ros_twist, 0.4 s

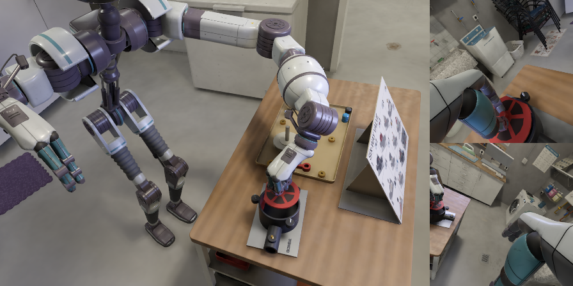R 496 -456 1293, 0 0 -100, 100 0 0, 119, tips 21 -14 152, 30 130 154, 6 130 155. L 795 -11 954, 1 -1 -100, 17 98 -1, 0, tips 21 -43 153, 24 -73 154, 9 -55 79. Base. Camera 1124 -569 1795, -52 49 -69, 76 64 -12

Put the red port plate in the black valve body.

right_twist: {linear: {x: 0.000, y: 0.000, z: 0.000}, angular: {x: 0.00, y: 0.00, z: 0.00}}
right_gripper: {position: 0.119}
right_thumb: {thumb_x: 0.000, thumb_y: 0.000, thumb_z: 0.000}
right_index: {index_x: 0.000, index_y: 0.000, index_z: 0.000}
right_middle: {middle_x: 0.000, middle_y: 0.000, middle_z: 0.000}
left_twist: {linear: {x: 0.002, y: -0.012, z: -0.008}, angular: {x: 0.01, y: 0.00, z: -0.11}}
left_gripper: {position: 0.000}
left_thumb: {thumb_x: 0.000, thumb_y: 0.000, thumb_z: 0.000}
left_index: {index_x: 0.000, index_y: 0.000, index_z: 0.000}
left_middle: {middle_x: 0.000, middle_y: 0.000, middle_z: 0.000}
cmd_vel: {linear: {x: 0.000, y: 0.000}, angular: {z: 0.000}}
